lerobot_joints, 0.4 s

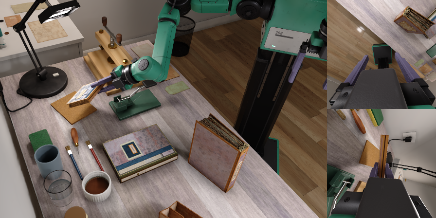R joints -14 88 -22 93 23 -70 38, 375 -673 896, 8 -83 -55, -8 -56 83, 18. L joints 124 17 -91 92 123 -98 77, 419 -13 1140, 0 0 -100, 0 -100 0, 80. Torso joints 754. Camera 1164 -263 1657, -70 -14 -70, -25 97 6
{"right_j1.pos": -13.7, "right_j2.pos": 87.6, "right_j3.pos": -22.0, "right_j4.pos": 92.6, "right_j5.pos": 22.9, "right_j6.pos": -70.3, "right_j7.pos": 38.0, "right_grip.pos": 22, "left_j1.pos": 124.2, "left_j2.pos": 16.9, "left_j3.pos": -90.5, "left_j4.pos": 91.6, "left_j5.pos": 123.2, "left_j6.pos": -98.0, "left_j7.pos": 77.0, "left_grip.pos": 100, "t1.pos": 754.1}

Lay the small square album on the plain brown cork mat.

{"right_j1.pos": 10.6, "right_j2.pos": 68.3, "right_j3.pos": -27.5, "right_j4.pos": 60.9, "right_j5.pos": 18.5, "right_j6.pos": -62.1, "right_j7.pos": 17.9, "right_grip.pos": 0, "left_j1.pos": 124.2, "left_j2.pos": 17.0, "left_j3.pos": -90.6, "left_j4.pos": 91.7, "left_j5.pos": 123.2, "left_j6.pos": -98.0, "left_j7.pos": 77.0, "left_grip.pos": 100, "t1.pos": 754.1}
